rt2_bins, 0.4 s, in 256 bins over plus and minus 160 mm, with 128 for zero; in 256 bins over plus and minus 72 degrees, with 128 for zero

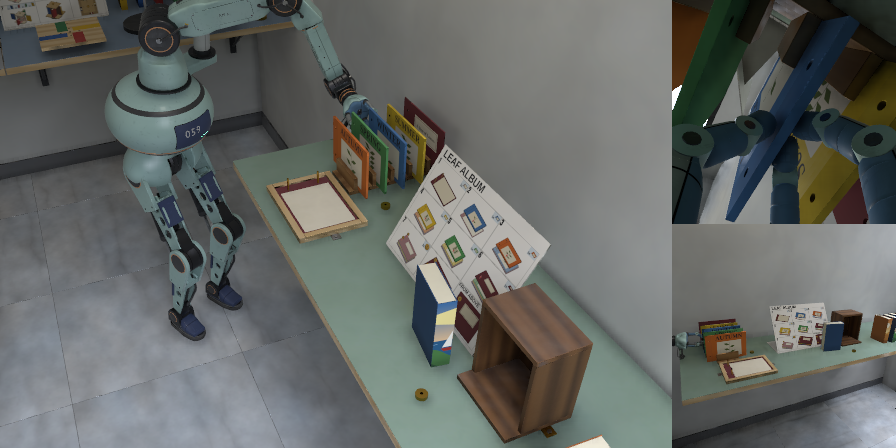R 562 262 90, 87 -47 -14, 48 88 2, 10, tips 0 -15 147, 12 7 146, -8 6 147. Base. Camera 1644 -1312 1198, -49 63 -61, 79 61 0

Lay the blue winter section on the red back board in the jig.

0 133 125 164 141 151 130 202 128 152 110 100 112 103 153 113 99 128 128 128
